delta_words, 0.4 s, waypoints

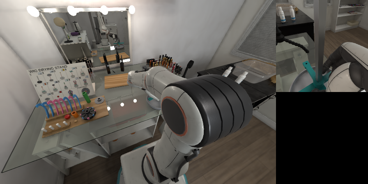R 167 525 529, 22 85 48, 91 0 -40, 28, tips 21 32 176, 21 102 178, 9 61 104, -14 58 91, -31 56 81. Base. Camera 632, 0 69 72, 100 0 0

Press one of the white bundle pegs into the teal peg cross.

R left 43 up 26 near 42 tipnear 1 ccw 6 tipleft 1 close 14t500511501i500488500m500501501r500499503l501499503 B500500500
